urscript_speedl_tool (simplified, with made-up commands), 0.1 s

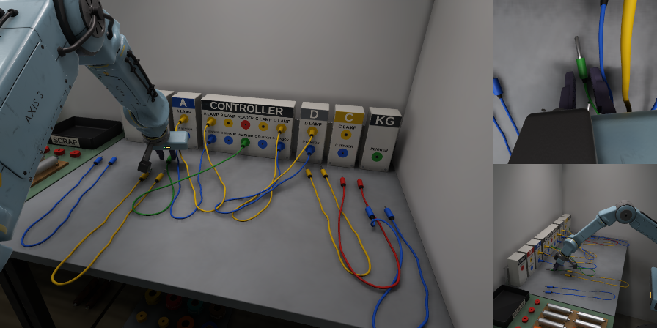R -228 390 781, -2 86 50, 100 0 4, 21. Base. Camera 1238, 1 47 88, 100 -1 0

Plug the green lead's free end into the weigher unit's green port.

speedl(in_tool([0.005, -0.002, 0.039, 0.00, 0.00, 0.00]), a=5)
rq_move(179)
set_base([0.000, 0.000, 0.00])
